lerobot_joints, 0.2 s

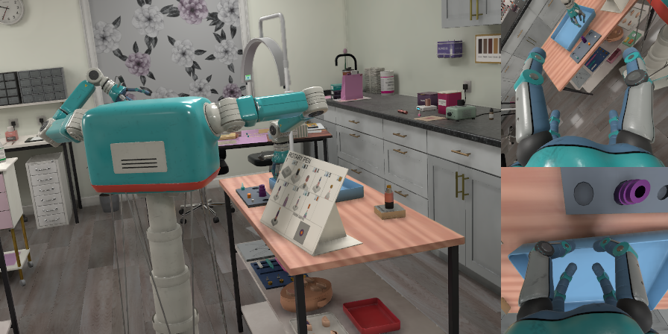R joints 66 77 -86 107 -95 64 -114, 415 -377 90, 1 0 -100, 94 -35 1, 40, tips 0 -27 123, 26 0 123, 0 27 123, -27 0 123. L joints 50 63 -5 113 -62 89 -101, 389 222 433, 9 -76 -64, -96 -23 14, 126, tips 0 73 123, 73 0 123, 0 -73 123, -73 0 123. Torso joints 532. Base. Camera -1762 -783 658, 95 24 -22, 22 -97 -9
{"right_j1.pos": 66.4, "right_j2.pos": 76.8, "right_j3.pos": -86.1, "right_j4.pos": 107.5, "right_j5.pos": -94.8, "right_j6.pos": 64.5, "right_j7.pos": -113.8, "right_grip.pos": 32, "right_thumb_x.pos": 0.0, "right_thumb_y.pos": -26.7, "right_thumb_z.pos": 123.0, "right_index_x.pos": 26.2, "right_index_y.pos": 0.0, "right_index_z.pos": 123.0, "right_middle_x.pos": 0.0, "right_middle_y.pos": 26.7, "right_middle_z.pos": 123.3, "right_ring_x.pos": -26.5, "right_ring_y.pos": 0.0, "right_ring_z.pos": 123.3, "left_j1.pos": 49.8, "left_j2.pos": 63.3, "left_j3.pos": -4.8, "left_j4.pos": 112.9, "left_j5.pos": -62.4, "left_j6.pos": 89.0, "left_j7.pos": -100.7, "left_grip.pos": 100, "left_thumb_x.pos": 0.0, "left_thumb_y.pos": 72.7, "left_thumb_z.pos": 123.1, "left_index_x.pos": 72.8, "left_index_y.pos": 0.0, "left_index_z.pos": 123.1, "left_middle_x.pos": 0.0, "left_middle_y.pos": -72.8, "left_middle_z.pos": 123.1, "left_ring_x.pos": -72.8, "left_ring_y.pos": 0.0, "left_ring_z.pos": 123.1, "t1.pos": 532.0, "forward.pos": 0.0, "left.pos": 0.0, "turn_left.pos": 0.0}

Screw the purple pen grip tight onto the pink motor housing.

{"right_j1.pos": 68.0, "right_j2.pos": 69.9, "right_j3.pos": -85.8, "right_j4.pos": 106.3, "right_j5.pos": -96.4, "right_j6.pos": 66.6, "right_j7.pos": -117.1, "right_grip.pos": 32, "right_thumb_x.pos": 0.0, "right_thumb_y.pos": -27.2, "right_thumb_z.pos": 123.1, "right_index_x.pos": 26.0, "right_index_y.pos": 0.0, "right_index_z.pos": 123.1, "right_middle_x.pos": 0.0, "right_middle_y.pos": 27.1, "right_middle_z.pos": 123.4, "right_ring_x.pos": -27.1, "right_ring_y.pos": 0.0, "right_ring_z.pos": 123.0, "left_j1.pos": 49.8, "left_j2.pos": 63.3, "left_j3.pos": -4.8, "left_j4.pos": 112.9, "left_j5.pos": -62.4, "left_j6.pos": 89.0, "left_j7.pos": -100.7, "left_grip.pos": 100, "left_thumb_x.pos": 0.0, "left_thumb_y.pos": 72.7, "left_thumb_z.pos": 123.1, "left_index_x.pos": 72.8, "left_index_y.pos": 0.0, "left_index_z.pos": 123.1, "left_middle_x.pos": 0.0, "left_middle_y.pos": -72.8, "left_middle_z.pos": 123.1, "left_ring_x.pos": -72.8, "left_ring_y.pos": 0.0, "left_ring_z.pos": 123.1, "t1.pos": 531.9, "forward.pos": -0.1, "left.pos": 0.0, "turn_left.pos": 0.0}
